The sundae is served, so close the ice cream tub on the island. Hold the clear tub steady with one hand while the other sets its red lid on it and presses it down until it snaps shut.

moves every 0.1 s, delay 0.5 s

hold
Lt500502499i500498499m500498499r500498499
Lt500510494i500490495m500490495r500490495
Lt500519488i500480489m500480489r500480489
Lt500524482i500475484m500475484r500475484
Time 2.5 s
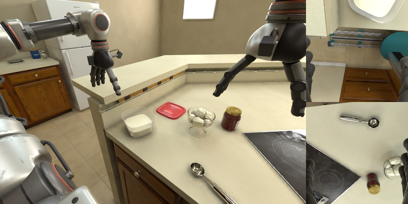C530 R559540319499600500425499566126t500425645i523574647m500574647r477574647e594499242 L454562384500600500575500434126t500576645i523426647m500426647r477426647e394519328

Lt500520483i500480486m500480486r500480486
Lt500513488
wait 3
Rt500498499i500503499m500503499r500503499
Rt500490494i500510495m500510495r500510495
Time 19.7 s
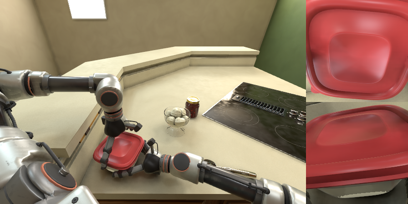C530 R477620343408519534536508593126t500414639i523589637m500582642r477580643e592586269 L470609346501600502466503406126t500599628i523403632m500404632r477405633e387542333

R507499497 L500491500
R516498494i500499501 L500482500
R528496490e525496488 L500469500i500498499
R537493487e532494483 L500458500
R541486485 L500454499
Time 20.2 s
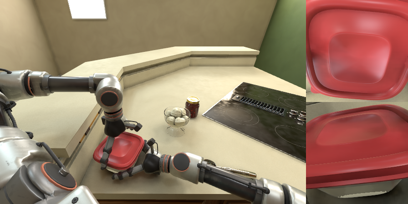C530 R477621343408519534536508593126t500410635i523590636m500588638r477588638e592586269 L470609346501600502466503406126t500599628i523402631m500402632r477402631e387542333

R540479485 L500455500e504483497
R533472487 L500465500
R526467490 L500477500
R517473494 L500489500
R510482497 L500497500
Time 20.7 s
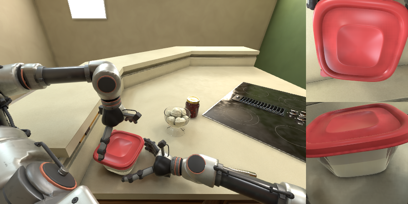C530 R488619339408519534536508593126t500410636i523588638m500588638r477588638e603584264 L470595346502600503466503406126t500599628i523403632m500402632r477402631e387539331

R505490499
hold
hold
hold
hold
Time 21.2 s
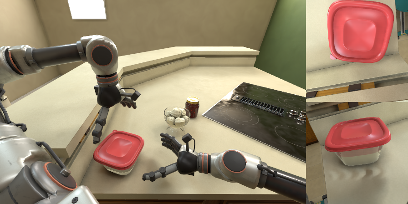C530 R505605333408520534536508593126t500410636i523588638m500588638r477588638e618574255 L470579346502600503466503406126t500599628i523402632m500402632r477402631e388533330

hold
hold
hold
hold
hold
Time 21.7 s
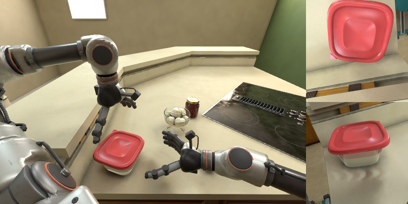C530 R506602332408519534536508593126t500410636i523588638m500588638r477588638e619572254 L470579345501600502466503406126t500599628i523402632m500402632r477402631e388532329

hold
hold
hold
hold
hold
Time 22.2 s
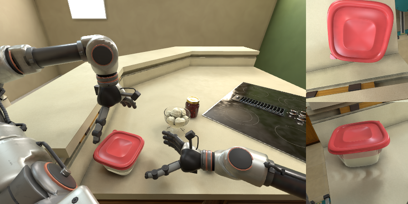C530 R506602332408519534536508593126t500410636i523588638m500588638r477588638e619573254 L470579345501600502466503406126t500599628i523402632m500402632r477402631e388532329

hold
hold
hold
hold
hold
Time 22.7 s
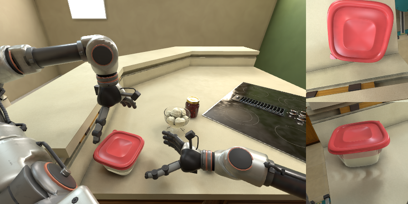C530 R506602332408519534536508593126t500410636i523588638m500588638r477588638e619573254 L470579345501600502466503406126t500599628i523402632m500402632r477402631e388532329

done
